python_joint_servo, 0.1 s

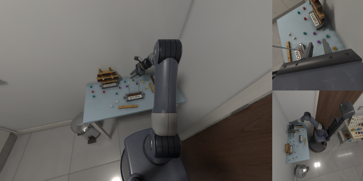R joints 14 52 71 49 68 64, 610 23 134, 15 69 -71, 98 -21 -1, 34. Torso joints 462. Base. Head -14 53. Camera 14 135 719, 59 -15 -79, -25 -97 0
arm.servo_j([0.249, 0.911, 1.246, 0.860, 1.192, 1.119])
arm.gripper.move(0.034)
torso.move(0.462)
base.move(0.000, 0.000, 0.000)
head.move(-0.249, 0.918)

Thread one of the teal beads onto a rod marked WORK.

arm.servo_j([0.184, 1.028, 1.116, 0.875, 1.173, 1.157])
